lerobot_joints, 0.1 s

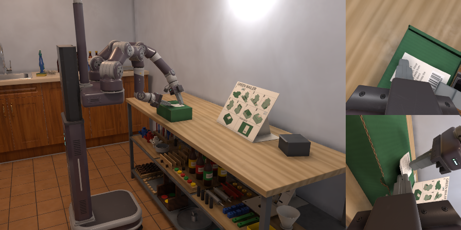R joints -45 50 37 93 44 -68 -90, 494 36 103, 92 1 -38, 38 1 92, 0. L joints -6 49 32 56 47 36 -102, 591 34 103, 19 -45 -87, -94 -33 -4, 0. Torso joints 763. Base. Camera -296 -1795 602, 39 88 -28, 91 -41 -1
{"right_j1.pos": -44.5, "right_j2.pos": 50.5, "right_j3.pos": 36.9, "right_j4.pos": 92.8, "right_j5.pos": 43.6, "right_j6.pos": -68.0, "right_j7.pos": -90.1, "right_grip.pos": 0, "left_j1.pos": -6.3, "left_j2.pos": 49.4, "left_j3.pos": 32.5, "left_j4.pos": 56.3, "left_j5.pos": 47.1, "left_j6.pos": 35.8, "left_j7.pos": -102.3, "left_grip.pos": 0, "t1.pos": 762.5, "forward.pos": 0.0, "left.pos": 0.0, "turn_left.pos": 0.0}

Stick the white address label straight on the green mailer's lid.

{"right_j1.pos": -44.5, "right_j2.pos": 50.5, "right_j3.pos": 36.9, "right_j4.pos": 92.8, "right_j5.pos": 43.7, "right_j6.pos": -67.9, "right_j7.pos": -90.2, "right_grip.pos": 0, "left_j1.pos": -6.3, "left_j2.pos": 49.9, "left_j3.pos": 32.5, "left_j4.pos": 56.0, "left_j5.pos": 47.3, "left_j6.pos": 35.7, "left_j7.pos": -102.6, "left_grip.pos": 0, "t1.pos": 762.5, "forward.pos": 0.2, "left.pos": -0.2, "turn_left.pos": 0.0}
